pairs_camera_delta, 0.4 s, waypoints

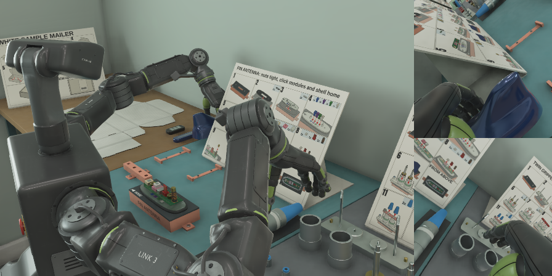R 161 116 939, 6 91 40, 82 -28 50, 96, tips 15 -12 123, 21 106 124, 4 106 125, -13 107 122, -28 104 102. L 30 -41 1577, 6 91 40, -59 -29 76, 53, tips 16 -10 124, 21 -78 125, 4 -77 125, -12 -76 121, -28 -88 110. Base. Camera 641, -6 -92 -40

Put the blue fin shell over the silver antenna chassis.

R: position x=-1 y=+0 z=+0 thumb thumb_x=+0 thumb_y=+0 thumb_z=+0 | L: position x=-96 y=+12 z=-56 rotation rx=-0.3 ry=-1.0 rz=-0.4 grip=-15 thumb thumb_x=-1 thumb_y=-21 thumb_z=-3 index index_x=+0 index_y=+12 index_z=-2 middle middle_x=+0 middle_y=+6 middle_z=-2 ring ring_x=+0 ring_y=+2 ring_z=-1 little little_x=+0 little_y=-2 little_z=-1
